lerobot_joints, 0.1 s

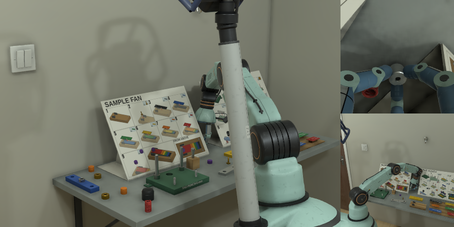R joints 34 54 50 17 75 -138, 534 -320 27, 0 21 -98, -15 97 21, 18, tips 0 -17 146, 15 9 145, -15 8 146. Torso joints 187. Base. Camera -838 1209 685, 69 -68 -25, -70 -71 0
{"j1.pos": 34.0, "j2.pos": 53.6, "j3.pos": 50.2, "j4.pos": 16.8, "j5.pos": 75.1, "j6.pos": -137.8, "grip.pos": 13, "thumb_x.pos": 0.0, "thumb_y.pos": -16.6, "thumb_z.pos": 145.7, "index_x.pos": 15.1, "index_y.pos": 8.7, "index_z.pos": 145.5, "middle_x.pos": -14.7, "middle_y.pos": 8.1, "middle_z.pos": 145.5, "t1.pos": 186.6, "forward.pos": 0.0, "left.pos": 0.0, "turn_left.pos": 0.0}

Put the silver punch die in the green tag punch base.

{"j1.pos": 35.1, "j2.pos": 50.8, "j3.pos": 54.7, "j4.pos": 17.2, "j5.pos": 73.9, "j6.pos": -137.8, "grip.pos": 2, "thumb_x.pos": 0.0, "thumb_y.pos": -4.2, "thumb_z.pos": 139.2, "index_x.pos": -0.3, "index_y.pos": -0.2, "index_z.pos": 136.8, "middle_x.pos": 1.0, "middle_y.pos": 0.2, "middle_z.pos": 137.4, "t1.pos": 186.6, "forward.pos": 0.0, "left.pos": -0.1, "turn_left.pos": 0.0}
